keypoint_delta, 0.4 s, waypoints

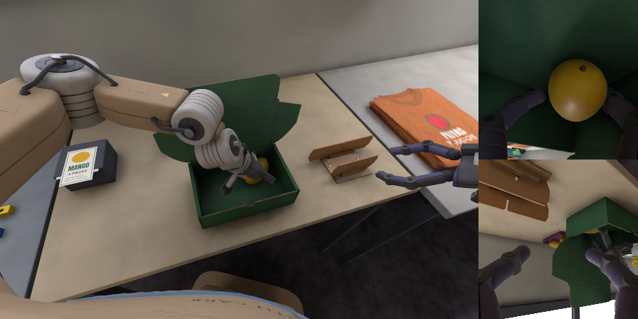R 314 350 258, -60 62 51, -65 0 -76, 63, tips 0 -40 146, 0 40 147. L 61 494 328, 43 84 33, -74 12 66, 58, tips 0 53 148, 0 -22 144. Base. Head 13 52. Camera 525, 0 80 61, 100 0 0

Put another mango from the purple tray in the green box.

R500500500503500503497500497t500500500i500501500 L499480497503500497497501503t500499500i500500500 B500500500
